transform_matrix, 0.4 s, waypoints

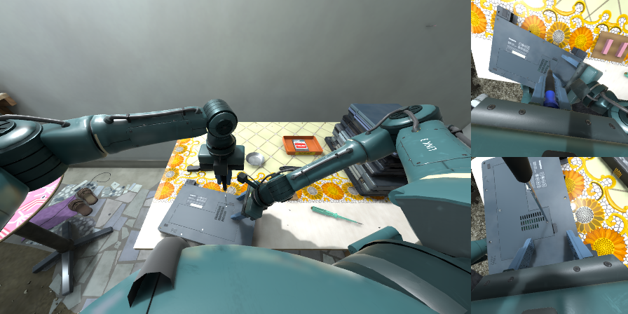R 365 -130 39, 34 46 -82, 82 -57 2, 66. L 387 -95 190, 1 0 -100, -39 -92 0, 17. Base. Head -20 45. Camera 105 -28 573, 67 -24 -71, -34 -94 0
right matrix: 0.463 0.819 0.338 0.365 0.677 -0.573 0.461 -0.130 0.571 0.015 -0.821 0.039; gripper: 0.066
left matrix: 0.921 -0.390 0.007 0.387 -0.390 -0.921 0.000 -0.095 0.006 -0.003 -1.000 0.190; gripper: 0.017
base: 0.000 0.000 0.000
head: -0.351 0.784

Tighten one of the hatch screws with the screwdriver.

right matrix: 0.463 0.814 0.352 0.365 0.673 -0.581 0.458 -0.130 0.577 0.025 -0.817 0.037
left matrix: 0.164 -0.986 0.005 0.389 -0.986 -0.164 0.000 -0.093 0.001 -0.005 -1.000 0.186; gripper: 0.000
